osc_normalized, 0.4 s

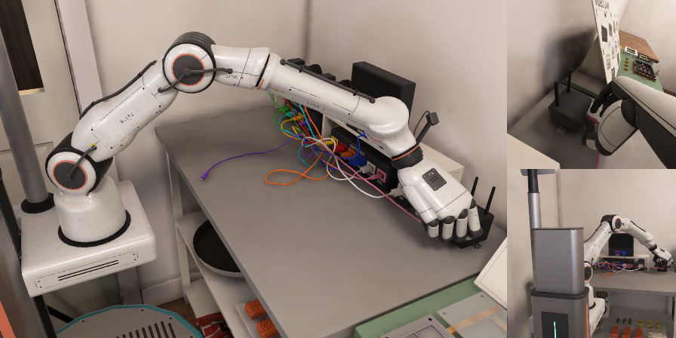R 765 -434 894, 33 2 -94, 6 -100 0, 9, tips 24 44 154, 25 87 157, 9 62 102, -14 57 89, -31 55 80. Base. Camera 55 -946 1504, 36 78 -51, 91 -42 -1

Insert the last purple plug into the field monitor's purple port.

[-0.185, 0.061, 0.195, 0.028, 0.136, 0.266, 0.89, 0.000, 0.000, 0.000, 0.000, 0.000, 0.000, 0.002, -0.003, 0.010, 0.001, 0.002, 0.029, -0.005, -0.001, 0.019, 0.000, 0.000, 0.000]
